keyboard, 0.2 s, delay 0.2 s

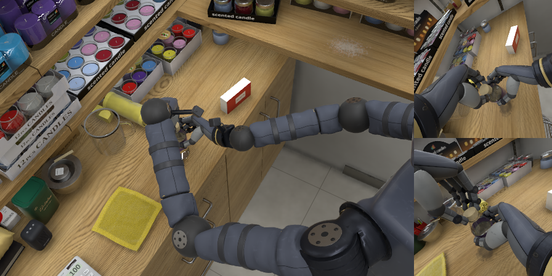R -173 1121 783, -87 47 -18, -20 0 98, 47, tips 15 16 124, 21 77 125, 4 79 125, -12 78 122, -27 85 109. L -173 1057 783, 0 100 0, 0 0 -100, 22, tips 15 -28 124, 22 -66 126, 4 -65 126, -12 -59 122, -28 -61 109. Camera 1211, -6 82 57, 100 7 0

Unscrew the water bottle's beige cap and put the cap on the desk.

R> x15 L> q22 x15
